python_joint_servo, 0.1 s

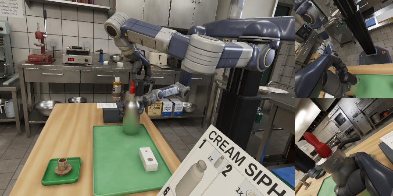R joints 87 19 -120 99 33 -7 66, 483 20 957, 28 94 -18, 96 -28 2, 62, tips 16 11 124, 21 92 126, 5 84 124, -13 88 121, -27 96 107. L joints 16 91 -77 58 121 -110 -98, 464 52 1094, 0 0 -100, 87 50 0, 27, tips 16 -25 124, 24 -67 125, 6 -69 125, -10 -43 56, -22 -42 51. Torso joints 623. Base. Camera 664 758 1266, -30 -90 -30, -95 29 9
right.servo_j([1.523, 0.331, -2.096, 1.730, 0.575, -0.126, 1.155])
right.gripper.move(0.062)
right.move_thumb(0.016, 0.011, 0.124)
right.move_index(0.021, 0.092, 0.126)
right.move_middle(0.005, 0.084, 0.124)
right.move_ring(-0.013, 0.088, 0.121)
right.move_little(-0.027, 0.096, 0.107)
left.servo_j([0.271, 1.581, -1.348, 1.021, 2.116, -1.912, -1.703])
left.gripper.move(0.027)
left.move_thumb(0.016, -0.025, 0.124)
left.move_index(0.024, -0.067, 0.125)
left.move_middle(0.006, -0.069, 0.125)
left.move_ring(-0.010, -0.043, 0.056)
left.move_little(-0.022, -0.042, 0.051)
torso.move(0.623)
base.move(0.000, 0.000, 0.000)

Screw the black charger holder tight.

right.servo_j([1.517, 0.334, -2.094, 1.730, 0.586, -0.131, 1.162])
right.gripper.move(0.047)
right.move_thumb(0.011, 0.035, 0.121)
right.move_index(0.020, 0.083, 0.127)
right.move_middle(0.005, 0.082, 0.124)
right.move_little(-0.025, 0.086, 0.110)
left.servo_j([0.283, 1.604, -1.386, 1.030, 2.157, -1.880, -1.690])
left.gripper.move(0.031)
left.move_thumb(0.016, -0.023, 0.124)
left.move_index(0.024, -0.070, 0.125)
left.move_middle(0.006, -0.072, 0.125)
left.move_little(-0.021, -0.042, 0.051)
torso.move(0.621)
